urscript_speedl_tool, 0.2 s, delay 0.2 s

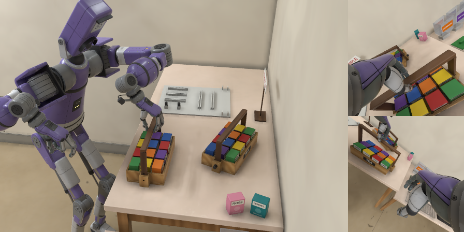R -414 842 1107, 0 100 0, 98 0 -17, 62, tips 15 8 124, 24 85 125, 6 86 125, -10 41 66. L -94 882 1316, -1 100 -1, -98 -1 20, 19, tips 15 -27 125, 21 -62 126, 4 -62 126, -12 -62 122. Base. Camera 1064, 0 53 85, 100 0 0

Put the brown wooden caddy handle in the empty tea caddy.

speedl(in_tool([0.000, 0.000, 0.000, 0.00, 0.00, 0.00]), a=5) # right
rq_move(89) # right
set_thumb([0.000, 0.000, 0.000]) # right
set_index([0.000, 0.000, 0.000]) # right
set_middle([0.000, 0.000, 0.000]) # right
set_ring([0.000, 0.000, 0.000]) # right
speedl(in_tool([0.000, -0.001, 0.020, 0.00, 0.00, 0.00]), a=5) # left
rq_move(244) # left
set_thumb([0.000, -0.010, -0.003]) # left
set_index([0.001, 0.006, -0.002]) # left
set_middle([0.000, 0.000, 0.000]) # left
set_ring([0.000, 0.000, 0.000]) # left
set_base([0.000, 0.000, 0.00])
